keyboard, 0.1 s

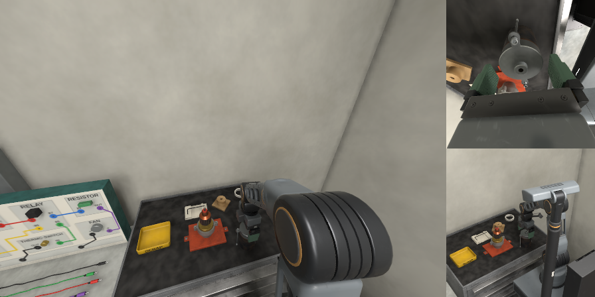R 101 565 400, 0 100 0, 25 0 -97, 94. Base. Camera 673, 0 45 89, 100 0 0

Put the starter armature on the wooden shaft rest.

> a16 r11 w4 x20
